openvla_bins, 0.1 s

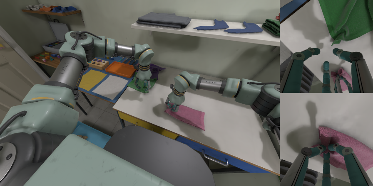R 217 98 632, 1 67 74, 92 28 -26, 7, tips 0 -8 146, 10 7 146, -12 8 145. L 26 -43 655, 0 66 75, 38 -69 61, 40, tips 0 28 147, 24 -14 147, -24 -14 147. Base. Head 22 48. Camera 1319, 0 -67 -75

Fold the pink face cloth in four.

132 126 124 128 128 128 25 128 128 128 128 128 128 128 128 128 128 128 128 128 128 128 73 128 128 128 128 128 128 128 128 128 128 128 128 128 128
